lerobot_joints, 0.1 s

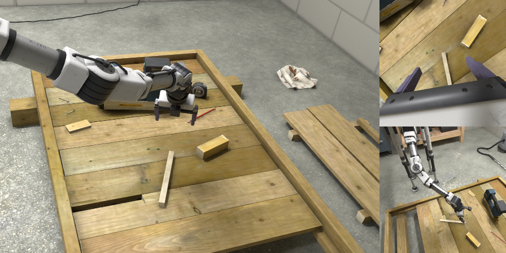R joints 12 61 -89 48 78 -53 -31, 871 223 342, 15 31 -94, 90 -43 0, 110. Torso joints 375. Camera 386 -915 1224, 35 73 -59, 93 -35 11
{"j1.pos": 12.4, "j2.pos": 60.9, "j3.pos": -89.3, "j4.pos": 47.6, "j5.pos": 77.7, "j6.pos": -53.3, "j7.pos": -30.6, "grip.pos": 100, "t1.pos": 374.5}

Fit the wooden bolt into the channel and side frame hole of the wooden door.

{"j1.pos": 12.6, "j2.pos": 61.1, "j3.pos": -89.6, "j4.pos": 48.1, "j5.pos": 77.8, "j6.pos": -53.3, "j7.pos": -30.3, "grip.pos": 100, "t1.pos": 350.8}
